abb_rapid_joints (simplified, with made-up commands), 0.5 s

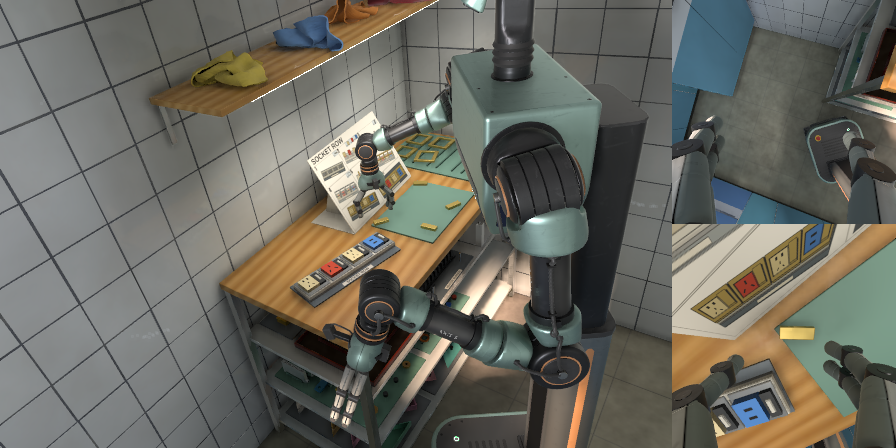R joints -17 58 82 60 -69 151, 332 -573 80, 0 0 -100, -93 -37 0, 88, tips 0 -53 146, 12 52 147, -12 52 147. L joints -12 5 135 5 -105 72, 384 247 217, 29 0 -96, -35 -93 -11, 126, tips 0 75 145, 12 -74 147, -12 -74 147. Torso joints 885. Base. Camera 284 860 1011, 11 -82 -56, -99 -3 -15
T_ROB_R: MoveAbsJ [-17.1,58.1,82.0,60.4,-69.0,151.2], v10, fine, tool0;
T_ROB_R: g_MoveTo 88.0;
T_ROB_R: Set_thumb [0.0,-53.3,145.6];
T_ROB_R: Set_index [11.5,51.9,146.7];
T_ROB_R: Set_middle [-11.5,51.8,146.5];
T_ROB_L: MoveAbsJ [-12.0,5.3,134.8,4.8,-105.5,72.5], v10, fine, tool0;
T_ROB_L: g_MoveTo 126.1;
T_ROB_L: Set_thumb [0.0,75.1,145.4];
T_ROB_L: Set_index [11.5,-74.1,146.5];
T_ROB_L: Set_middle [-11.5,-74.1,146.5];
Set_torso [884.9];
Set_base [0.0,0.0,0.0];

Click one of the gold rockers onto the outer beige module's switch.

T_ROB_R: MoveAbsJ [-16.3,56.0,75.0,60.8,-66.0,149.3], v80, fine, tool0;
T_ROB_R: g_MoveTo 88.5;
T_ROB_R: Set_thumb [0.0,-53.8,145.5];
T_ROB_R: Set_index [11.5,52.2,146.7];
T_ROB_L: MoveAbsJ [-12.0,5.1,134.8,4.6,-105.5,72.4], v10, fine, tool0;
